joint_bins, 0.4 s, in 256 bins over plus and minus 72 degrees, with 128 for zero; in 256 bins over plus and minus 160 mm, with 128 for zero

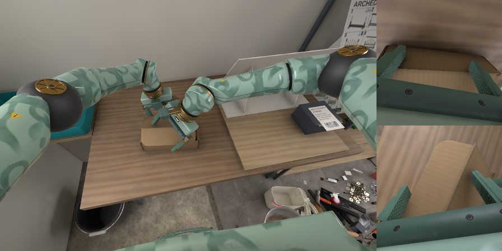R joints 90 25 -109 99 -99 42 111, 451 23 114, 1 57 -82, 80 49 35, 106. L joints 88 -3 -120 35 -78 74 5, 585 18 60, -8 -20 -98, -10 -97 20, 110. Torso joints 320. Base. Head -9 54. Camera 145 -11 586, 57 -9 -81, -15 -99 0

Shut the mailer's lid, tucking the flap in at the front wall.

132 126 123 131 102 126 147 204 128 128 128 128 128 128 128 255 128 128 128 128 128 128
